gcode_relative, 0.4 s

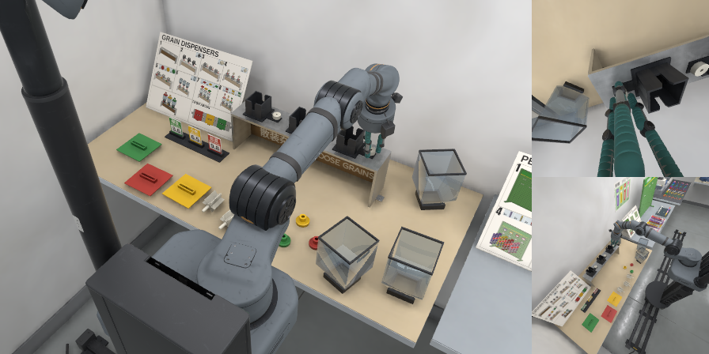R 795 30 188, 24 4 -97, -44 89 -7, 28. Base. Camera -335 -327 1164, 60 40 -69, 54 -84 -1

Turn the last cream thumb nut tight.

G91 G1 X-0.5 Y-0.3 Z0.8 A7.8 B4.3 C-35.4 S25.3
